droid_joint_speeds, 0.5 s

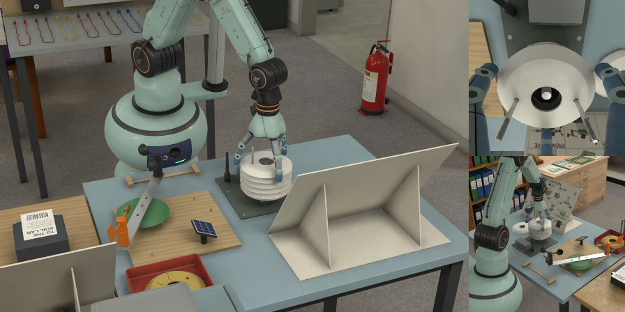R joints -22 21 110 -5 41 -35, 411 170 127, 1 0 -100, 50 87 1, 142, tips 0 -80 147, 69 39 147, -69 39 147. Torso joints 260. Base. Camera 1753 -447 979, -81 32 -49, 37 93 0

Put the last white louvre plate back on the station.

[-0.01, -0.09, -0.03, 0.01, 0.12, -0.01, 0.00, 0.000, 0.000, 0.000, 0.000, 0.000, 0.000, 0.000, 0.002, 0.000, 0.000, 0.000, 0.000, 0.000]
